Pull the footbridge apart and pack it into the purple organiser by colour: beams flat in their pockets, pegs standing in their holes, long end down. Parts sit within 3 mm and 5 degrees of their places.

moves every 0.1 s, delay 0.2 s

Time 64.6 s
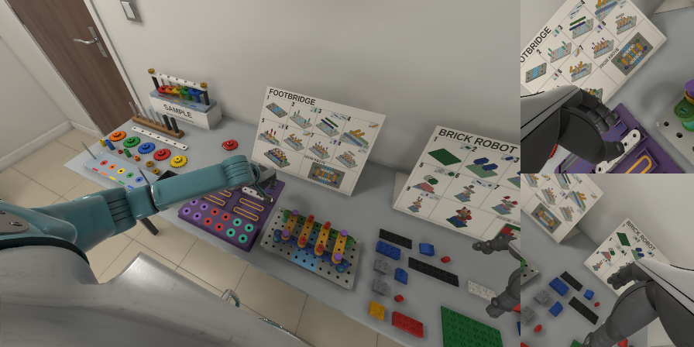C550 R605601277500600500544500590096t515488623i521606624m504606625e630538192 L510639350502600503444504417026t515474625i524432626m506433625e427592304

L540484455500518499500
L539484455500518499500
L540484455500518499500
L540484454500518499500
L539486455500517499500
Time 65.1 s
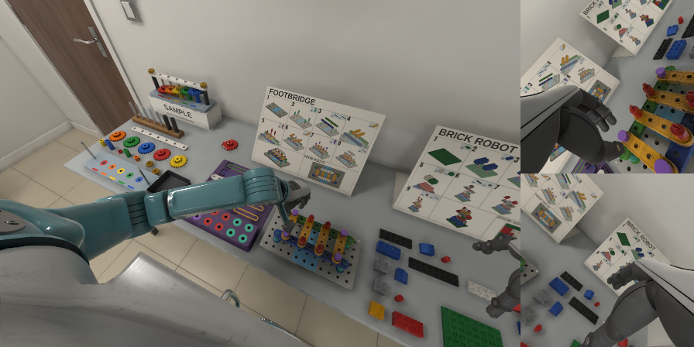C550 R605601277500600500544500590096t515488623i521606624m504606625e630538192 L531630326505600503421506440026t515474625i524432626m506433625e438595305

L537491457500515499500
L533501462500512500500
L527512469501509500500
L518522479500507499500e512505492
L510530488500504499500e503505493
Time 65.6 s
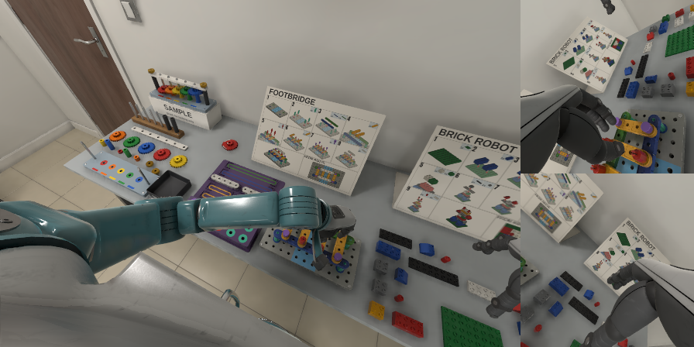C550 R605601277500600500544500590096t515488623i521606624m504606625e630538192 L550627304506600503407507463026t515474625i524432626m506433625e455597302

L504531496500502500500
L501525498
L500516500
L500507500
hold
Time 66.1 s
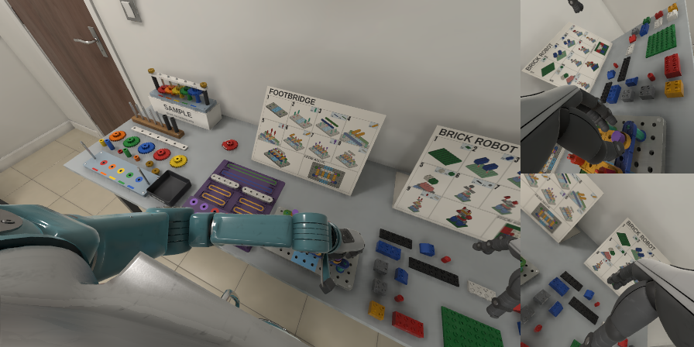C550 R605601277500600500544500590096t515488623i521606624m504606625e630538192 L554641299506600503405507468026t515474625i524432626m506433625e455599299

hold
Lt500496500i500504500m500503500
L499500500t500494500i500506500m500505500
Lt500494500i500506500m500505500
Lt500495500i500506500m500505500
Lt500495500i500506500m500505500
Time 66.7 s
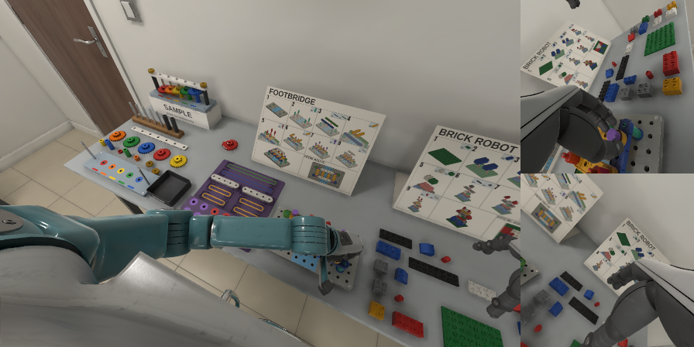C550 R605601277500600500544500590096t515488623i521606624m504606625e630538192 L554641299507600502405507468017t515469625i524437626m506437625e455599298

Lt500495500i500506500m500503500
Lt500498499i500502499m500502499
Lt501487495i498506497m500507496
Lt502476490i497511495m499512494
Lt503474489i497512495m499513494
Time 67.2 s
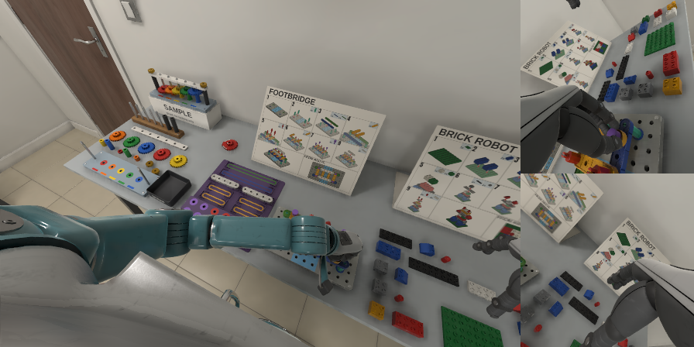C550 R605601277500600500544500590096t515488623i521606624m504606625e630538192 L554641299507600502405507468010t515466624i524442625m507439625e455599298

Lt502479492i498510496m499511495
L500498500
L500495500
L500489500t502478491i498511496m500512495
L500482500t502475489i498512495m499513494
L500476500t503472487i497514494m499515493
L498474501t503471486m499515492
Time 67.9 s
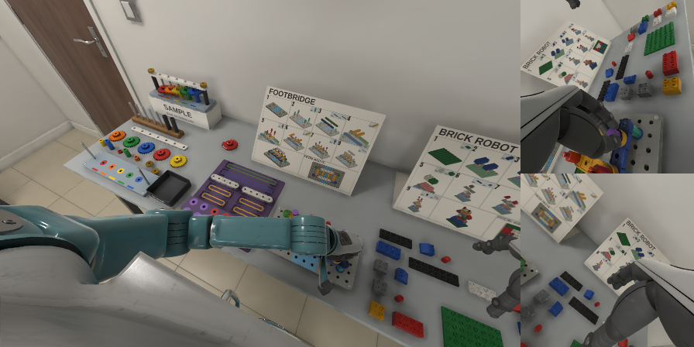C550 R605601277500600500544500590096t515488623i521606624m504606625e630538192 L554639299506600502405507468008t515464624i524443625m506440625e455599299

L491472504t503475489i497513495m500514493
L480472508t502481492i499510496m500511495
L466478512
L454487517t502477490i498512495m500512494
L445497520t503474488i497512495m500514493
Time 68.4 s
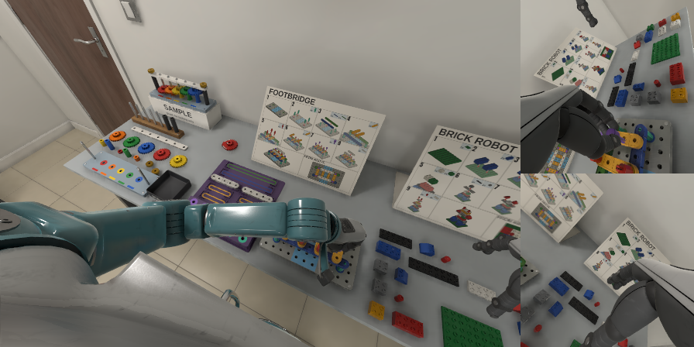C550 R605601277500600500544500590096t515488623i521606624m504606625e630538192 L548625302507600503405508468007t515464624i524443625m506440625e449596304

L441503522t503471487i497513495m499515493e435481506
L440505523e433474503
L441506523i497514494m499515492e435469499
L441507522t503472487
L440507522
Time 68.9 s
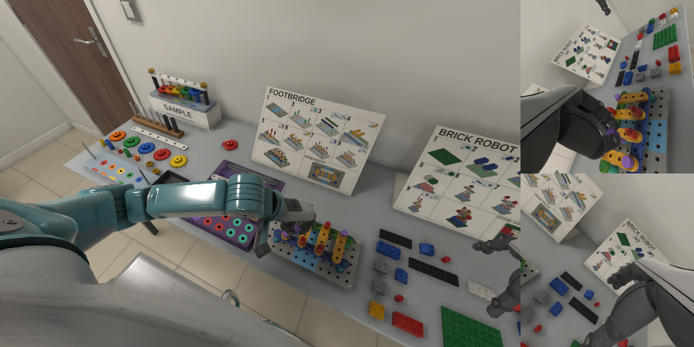C550 R605601277500600500544500590096t515488623i521606624m504606625e630538192 L519624313507600503405508468006t515463623i524444625m504440625e417585306

L440506522
L440506523
L439506523
L440506523
L443506521
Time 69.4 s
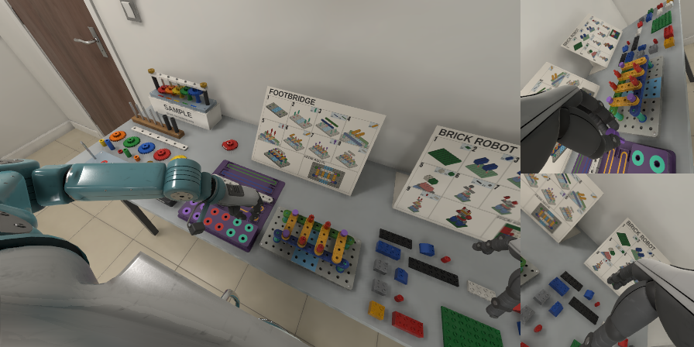C550 R605601277500600500544500590096t515488623i521606624m504606625e630538192 L487627324507600503405507468006t514463623i524444625m505440625e390560301

L447506520499500500500
L452506518
L457506517
L461506515
L461509515
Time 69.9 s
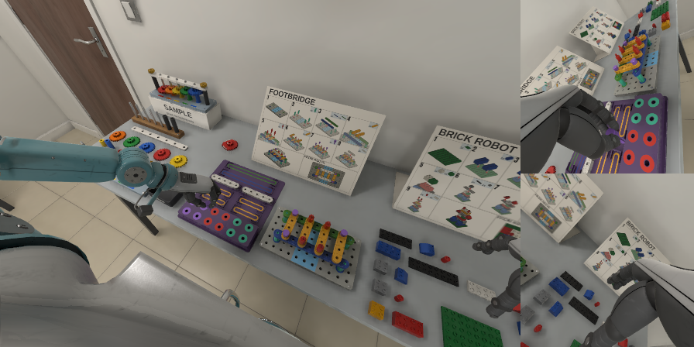C550 R605601277500600500544500590096t515488623i521606624m504606625e630538192 L459630335507600502406507468006t514463623i524444625m505440625e383542297

L460516515
L467521512501500500500
L482521507
L494516502
L499508500500501500500
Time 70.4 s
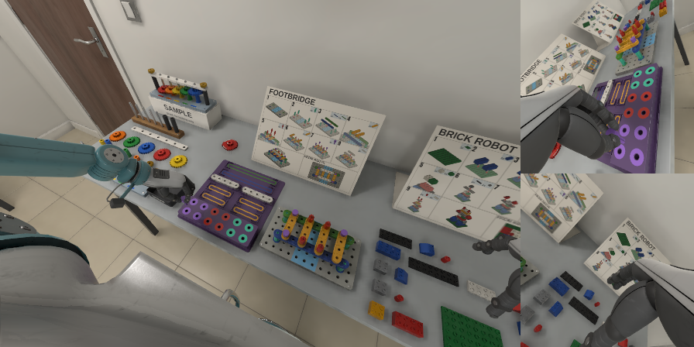C550 R605601277500600500544500590096t515488623i521606624m504606625e630538192 L440638343507600502406507468006t514463623i524444625m505440625e383542297

hold
hold
L500500499
L499502499
L499505499
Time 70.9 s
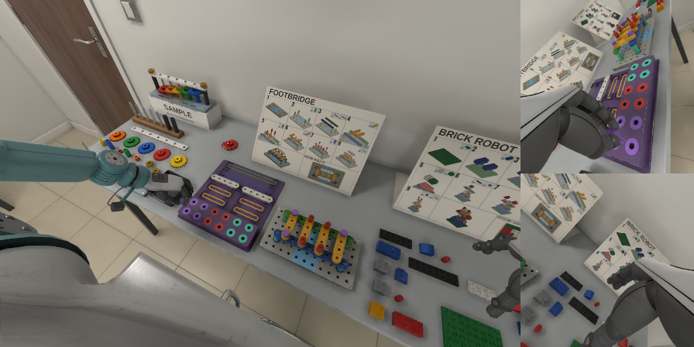C550 R605601277500600500544500590096t515488623i521606624m504606625e630538192 L439641343507600502405507469006t514463623i524444625m505440625e383544297

L500506500
L500506500
L500506499
L500506499t504473487m500517491
L500505500
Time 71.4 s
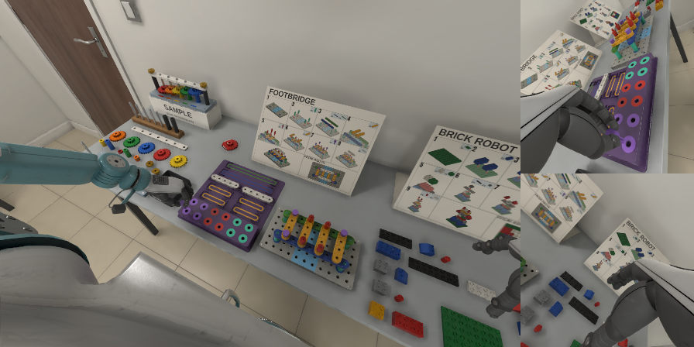C550 R605601277500600500544500590096t515488623i521606624m504606625e630538192 L439644342507600502405507469006t514463623i524444625m505440625e383546297

L499505500
L500506500
L500506500
L500506500
L500506500
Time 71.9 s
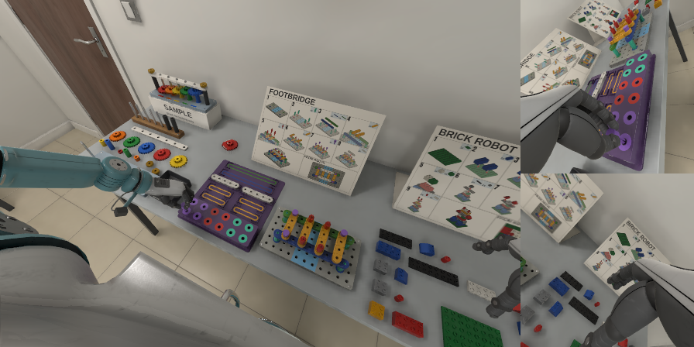C550 R605601277500600500544500590096t515488623i521606624m504606625e630538192 L439647342507600502405507469006t515463623i524444625m506440625e384548297

L500506500
L500506500
L500506500
L500506500
L499505500
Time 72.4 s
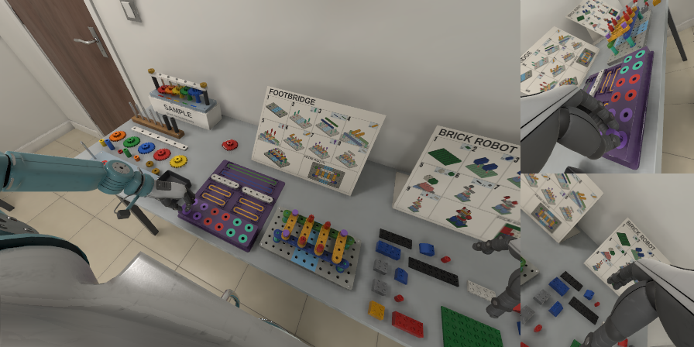C550 R605601277500600500544500590096t515488623i521606624m504606625e630538192 L439651342507600502405507469006t515463623i524444625m506440625e385551297

L500505500
L500504500
hold
hold
hold
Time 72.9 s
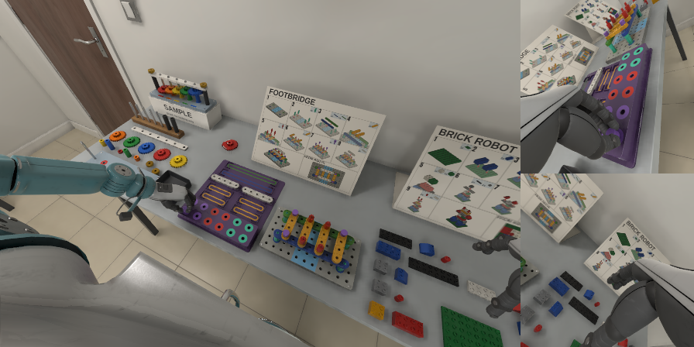C550 R605601277500600500544500590096t515488623i521606624m504606625e630538192 L438652342507600502405507469006t515463623i524444625m506440625e385553297

Lt502484494i498507497m500510496
L500501500t500499500i500501500m500501500
Lt500501500i500499500m500499500
Lt500501500i500498500m500499500
Lt500501499m500498499
L500498500t500502500i500497500m500498500
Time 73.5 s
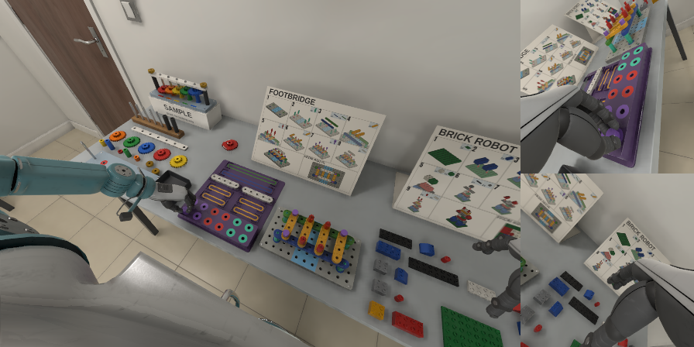C550 R605601277500600500544500590096t515488623i521606624m504606625e630538192 L438653342507600502405507469011t514466624i524442625m506438625e385553297

L500490500t501508500i500491500m500492500
L501482500i500490500
L507475499i500493501m500496500
L515472497m500501500
L527477494
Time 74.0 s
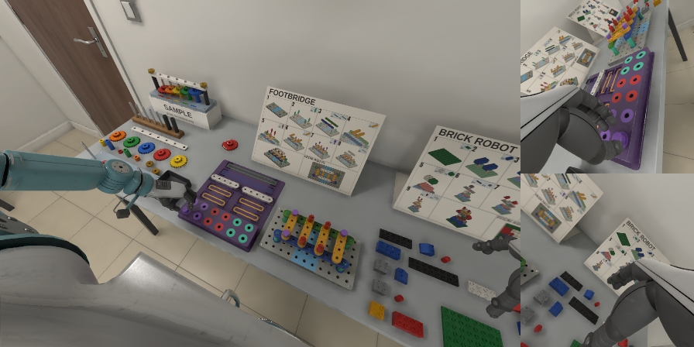C550 R605601277500600500544500590096t515488623i521606624m504606625e630538192 L440646342507600502405507469027t515473624i524432625m506430625e384548297

L537484492t500500501i500501500
L542488491
L543492491
L543495491
L547496490
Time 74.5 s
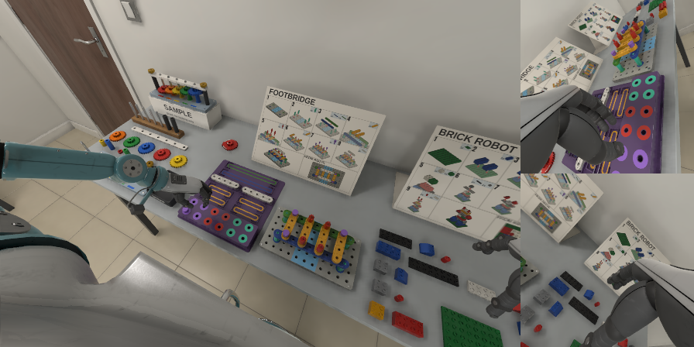C550 R605601277500600500544500590096t515488623i521606624m504606625e630538192 L458637338507600503405507469027t515474625i524432626m506432625e385547299

L555495489e518527514
L560494488
L562494488
L562494488
L563494488
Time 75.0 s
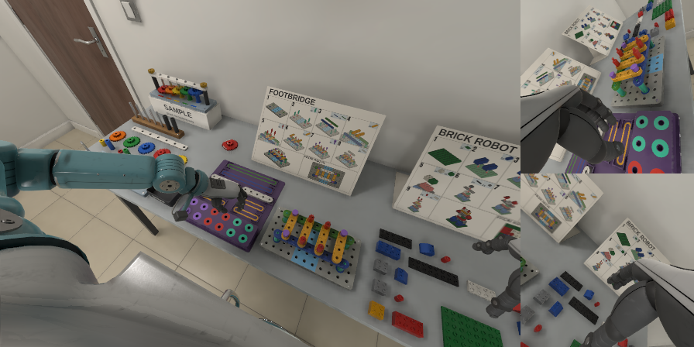C550 R605601277500600500544500590096t515488623i521606624m504606625e630538192 L490635331507600502405507469026t515474625i524432626m506432625e396563306

L563494487
L562495487
L562495487
L562495486e558523508
L562494487e560517506
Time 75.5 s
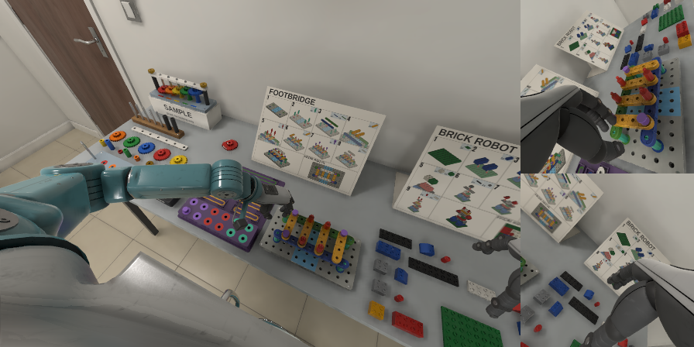C550 R605601277500600500544500590096t515488623i521606624m504606625e630538192 L520632325507600502405507469026t515474625i524432626m506432625e422582312

L563494487e562513503
L562497487e562509498
L559502487e559506493
L549510489e549504490
L533519492e532502493
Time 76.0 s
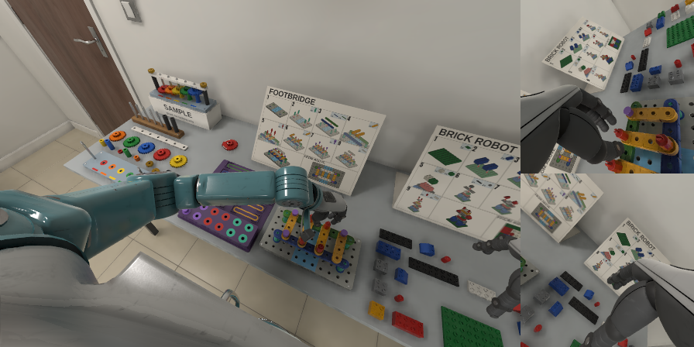C550 R605601277500600500544500590096t515488623i521606624m504606625e630538192 L553631318507600502405507469026t515474625i524432626m506432625e454589312

L517524496e516503494
L506523499e505504494
L500517500
L499509500
hold
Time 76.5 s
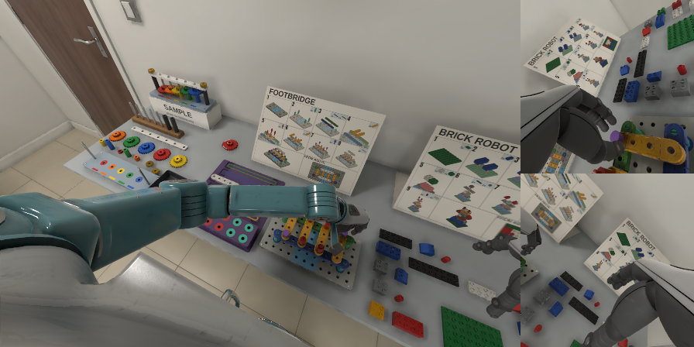C550 R605601277500600500544500590096t515488623i521606624m504606625e630538192 L562641316507600502405507469026t515474625i524432626m506432625e463590309

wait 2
Lt500494500i500507500m501505500
hold
Lt500494500i500507500m500505500
L499500501t500494500i500507500m500505500
Lt500495500m500505500
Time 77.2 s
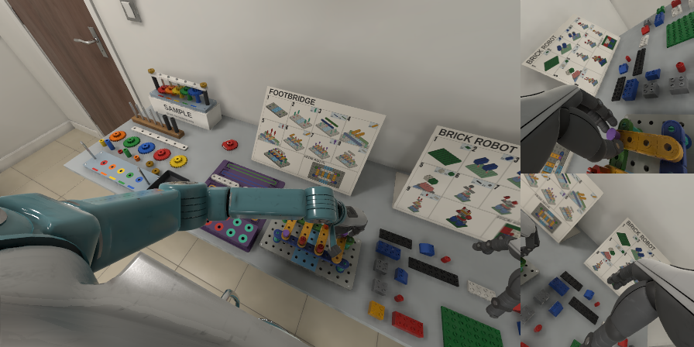C550 R605601277500600500544500590096t515488623i521606624m504606625e630538192 L562641316507600502405508469017t515469625i524438626m507436625e463590309

L500500500i500502499m500501499
Lt501489496i498506497m499505497
Lt502478491i497511495m499510495
L500499500t503470486i497516494m499515493
L500497501t503471486i497516493
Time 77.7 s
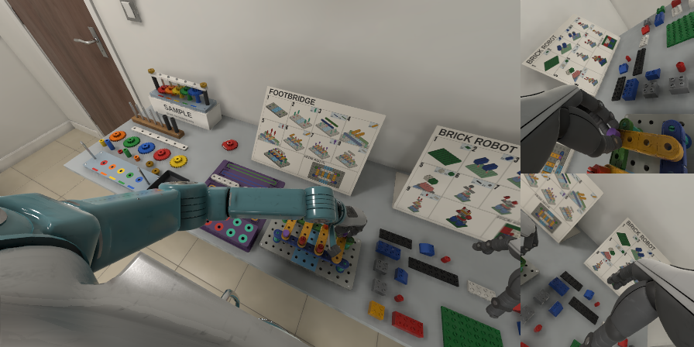C550 R605601277500600500544500590096t515488623i521606624m504606625e630538192 L562641316507600502405507469008t515464624i524442625m506439625e463590309

L500493501t503471486i496517493m499515493
L501486500
L501478500
L500471501
L494472502
L486472504
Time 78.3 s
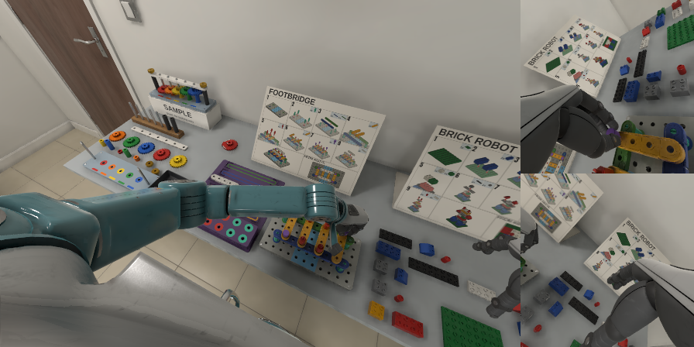C550 R605601277500600500544500590096t515488623i521606624m504606625e630538192 L562635316508600502405508469007t515463624i523443625m505440625e463588311

L473474507
L458481512
L447491516
L442500518e442489506
L439505518e439486502
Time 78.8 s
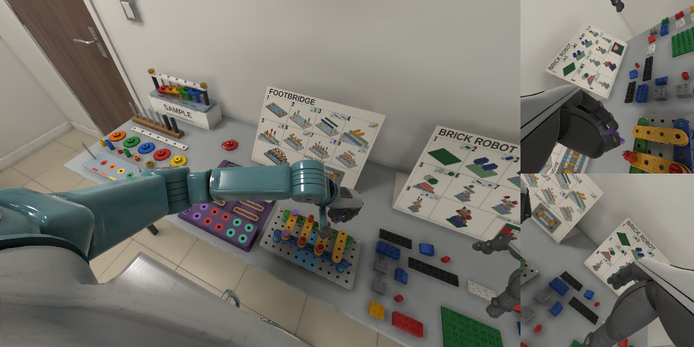C550 R605601277500600500544500590096t515488623i521606624m504606625e630538192 L545623321508600503405508469007t515463624i523443625m505440625e447585316

L438506518e438483497
L438506518e440479493
L438506518e443474491
L438507518e447470488
L438507519e452466486
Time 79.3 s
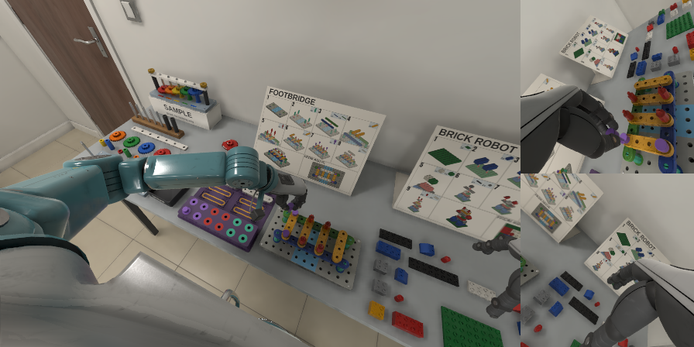C550 R605601277500600500544500590096t515488623i521606624m504606625e630538192 L513625331508600503405508469007t515463624i523443625m505440625e414575314

L439506519
L438506518t503472487
L438506518
L438506519
L438507519
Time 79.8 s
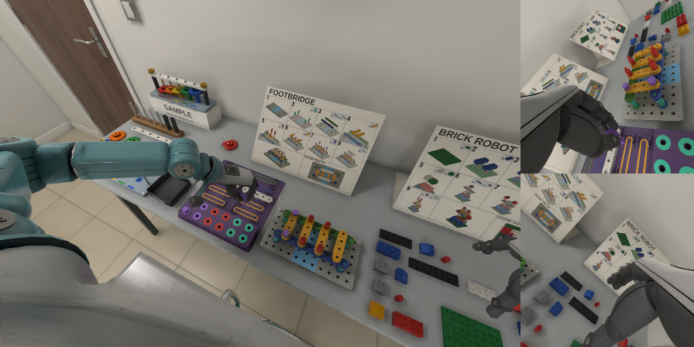C550 R605601277500600500544500590096t515488623i521606624m504606625e630538192 L483628340507600503405508469007t514463624i523443625m505440625e392556306

L439508518
L442511517
L448517515
L461521512
L479522507
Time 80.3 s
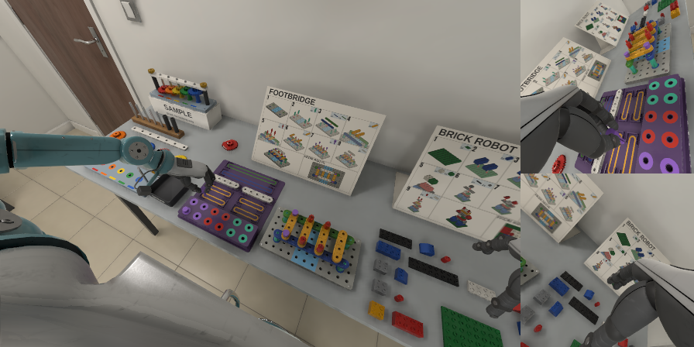C550 R605601277500600500544500590096t515488623i521606624m504606625e630538192 L451633349507600502405508468007t514463624i523443625m505440625e385546300

L492518502
hold
L500502500
hold
hold
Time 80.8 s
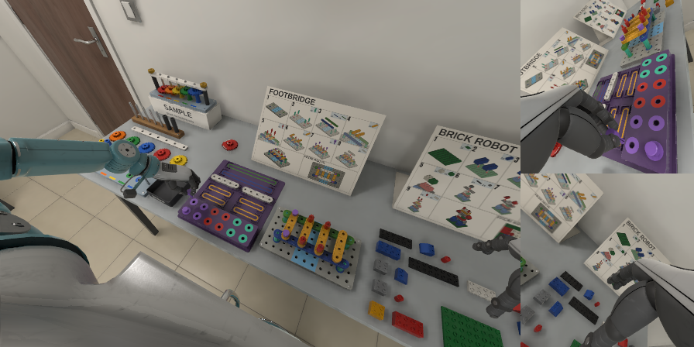C550 R605601277500600500544500590096t515488623i521606624m504606625e630538192 L443641352507600502405508469007t514463624i523443625m505440625e386550300

L500501499
L501503499
L501505499
L500506499t502472487m501516492
L500506498
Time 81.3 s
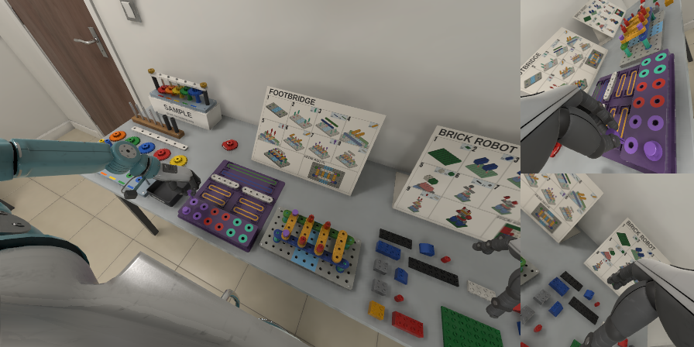C550 R605601277500600500544500590096t515488623i521606624m504606625e630538192 L443643352507600502405507469007t514463624i523443625m505440625e386551300

L500506499
L500505500
L500505500t507472487i498513494
L500506500t509472488i499511495
L500506500
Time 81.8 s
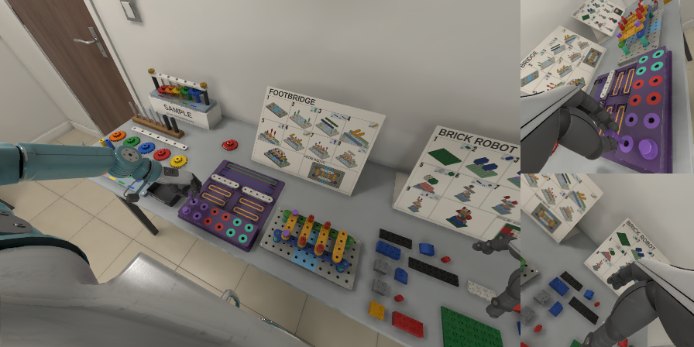C550 R605601277500600500544500590096t515488623i521606624m504606625e630538192 L443645351507600502405507469006t508463623i522447624m508438625e387553300

L500506500t511473488i498509496
L500506500t510478491i498506497m497515493
L500506500t510482493i498504498m497513494
L500506500i498506498m498513494
L500506500t506481493i497509497
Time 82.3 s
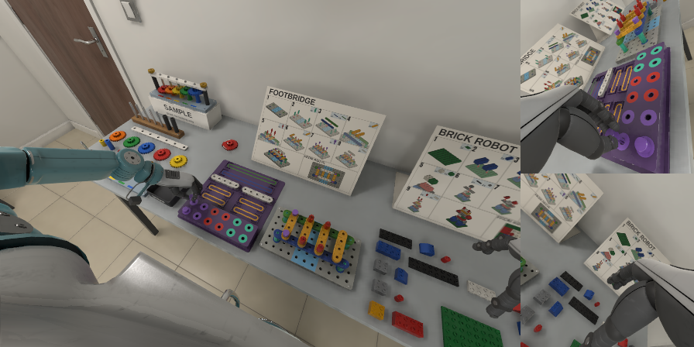C550 R605601277500600500544500590096t515488623i521606624m504606625e630538192 L443649351507600502405507469007t514464624i524444625m505439625e388555300

L499506500t503479492i497511496
L499506500i497512495
L499506500t502478491i498513495m500512495
L500505500t503477490
L500503500t503476490
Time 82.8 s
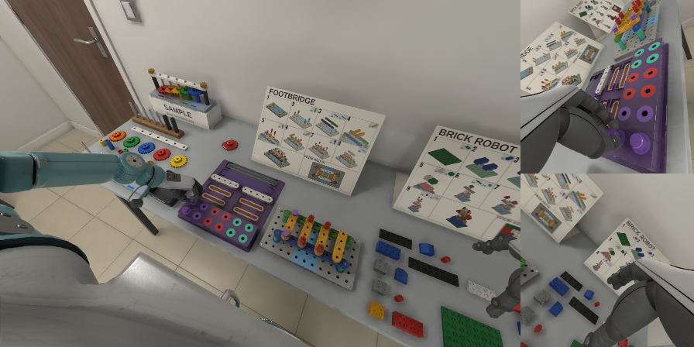C550 R605601277500600500544500590096t515488623i521606624m504606625e630538192 L443652351507600502405507469007t515464624i524444625m506440625e389558300

Lm500513494
Li496512495
Lt504475489m499514493
Lt503482493i497508496m499510495
L499501500t501495498i500503499m500503499
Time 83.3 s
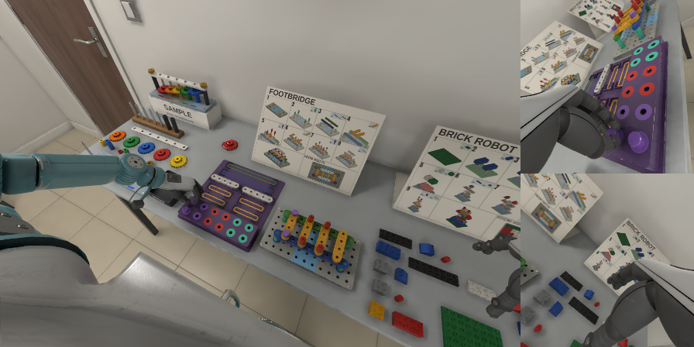C550 R605601277500600500544500590096t515488623i521606624m504606625e630538192 L443652351507600502405507469007t515464624i524444625m505440625e389559300

Lt500501500i501500500m501499500
L500501500t500501500i501499500m501498500
Lt500501500i500498500m500498500
L500500500t500502500i500497500m500498500
L500497500t500506500i500491500m500494500
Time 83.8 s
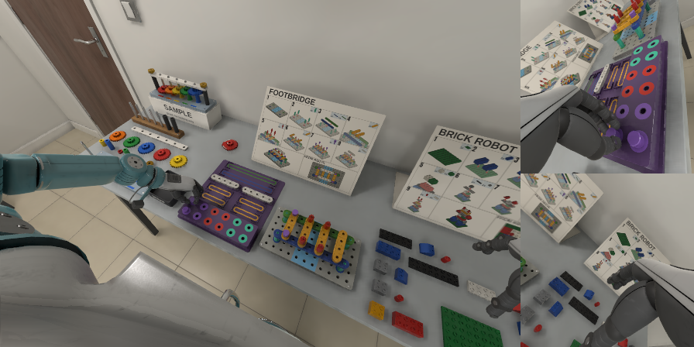C550 R605601277500600500544500590096t515488623i521606624m504606625e630538192 L443653351507600502405507469012t515466624i526442625m506437625e389559300

L500489500t500508500i499489500m500492500
L502481500i499492500m500495500
L507474497m501500500
L516471493i499500500m500502500
L532474486
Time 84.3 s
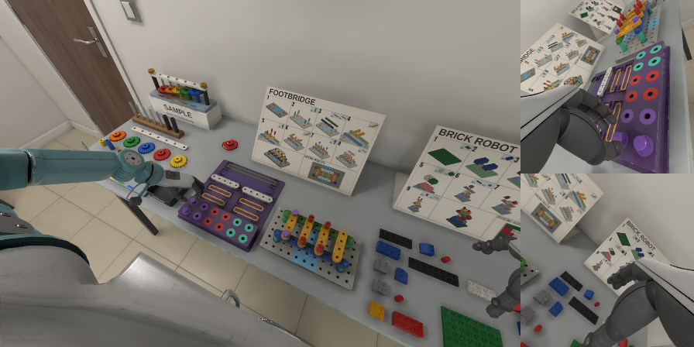C550 R605601277500600500544500590096t515488623i521606624m504606625e630538192 L445644350507600503405507469027t514474624i525432625m506431625e387553300

L545480480
L550486477e506499509
L550490477
L552492477
L555493475
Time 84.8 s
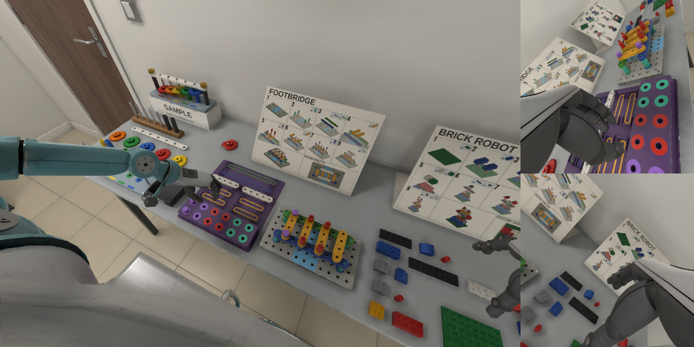C550 R605601277500600500544500590096t515488623i521606624m504606625e630538192 L466636341507600503405507469027t514474624i524432625m506432625e388550303

L557492475
L558492475
L558492475
L558493475
L556496475
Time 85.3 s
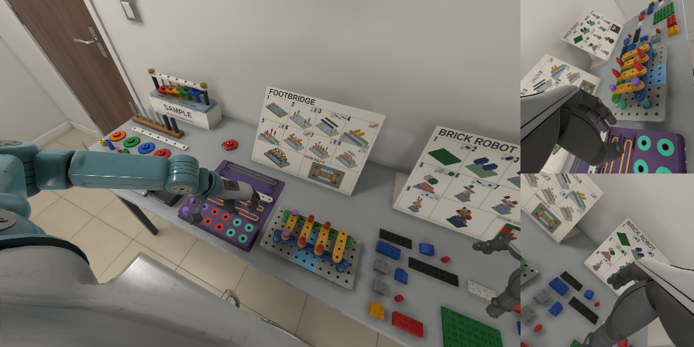C550 R605601277500600500544500590096t515488623i521606624m504606625e630538192 L499631326507600502405507469027t514474624i524432625m506432625e400566309

L553502476
L541511482
L525520488
L511523494e512512496
L503521498
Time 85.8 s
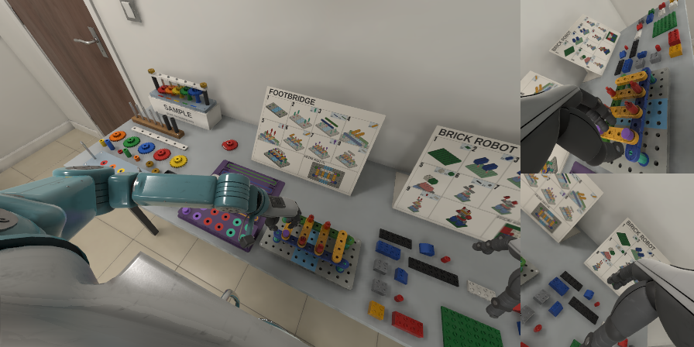C550 R605601277500600500544500590096t515488623i521606624m504606625e630538192 L520636316507600502405507469027t514474624i524432625m506432625e420583311

L500514500
L500507500
hold
hold
hold
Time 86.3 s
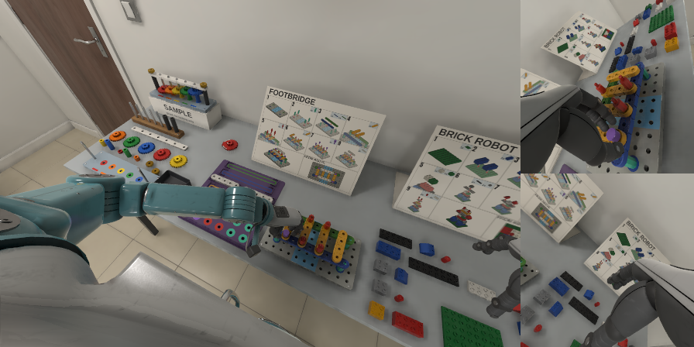C550 R605601277500600500544500590096t515488623i521606624m504606625e630538192 L520641316507600502405507469027t514474624i524432625m506432625e422585309

L499499500t501496500i500504500m500504500
hold
Li500505500m500505500
Lt500497500i500505500m500505500
Lt500497500i500505500m500505500
Li500505500m500505500
Lt500497501i500505500m500499500
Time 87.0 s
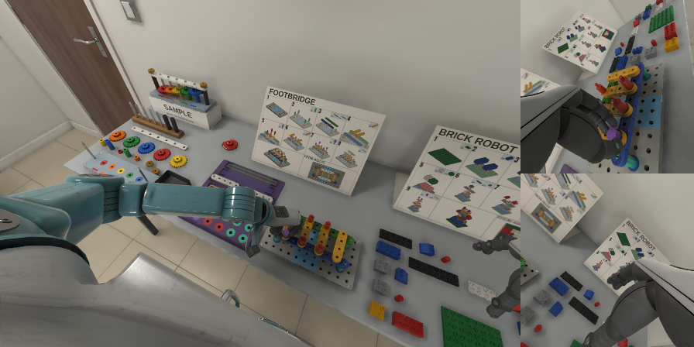C550 R605601277500600500544500590096t515488623i521606624m504606625e630538192 L520641316507600502405508469015t515469624i524439625m506438625e421585309

Lt500497501
Lt500496500i500500499
Lt500497499i499503499m500503499
Lt501486495i498509497m500509497
Lt503475490i497515495m500514494
